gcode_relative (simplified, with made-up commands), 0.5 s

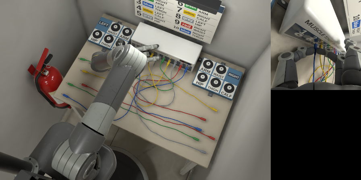R 707 114 49, 74 -46 -49, 9 -65 75, 4, tips 0 -16 159, 30 99 175, 0 11 161, -30 103 173. Base. Camera 61 -271 1470, 29 21 -93, 52 -85 -3

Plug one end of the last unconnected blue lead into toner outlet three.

G91 G1 X-1.8 Y-3.3 Z-2.8 A0.1 B-1.1 C0.0 S17.0
M100 (thumb) 0.0 -4.4 -0.9
M100 (index) 0.0 15.2 -9.1
M100 (middle) 0.0 6.6 0.0
M100 (ring) 0.0 13.5 -8.4
